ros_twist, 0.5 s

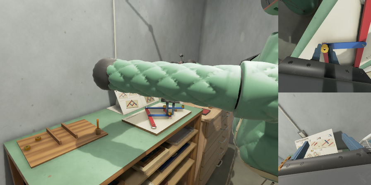R 623 -668 1182, 100 -3 -7, -5 -97 -23, 110. L 484 -298 937, 0 0 -100, 100 10 0, 23. Camera 308 676 1345, 35 -89 -28, -93 -37 0

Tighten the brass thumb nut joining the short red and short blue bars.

right_twist: {linear: {x: 0.000, y: 0.000, z: 0.000}, angular: {x: 0.00, y: 0.00, z: 0.00}}
right_gripper: {position: 0.110}
left_twist: {linear: {x: 0.001, y: 0.000, z: 0.000}, angular: {x: 0.00, y: 0.00, z: 1.43}}
left_gripper: {position: 0.034}
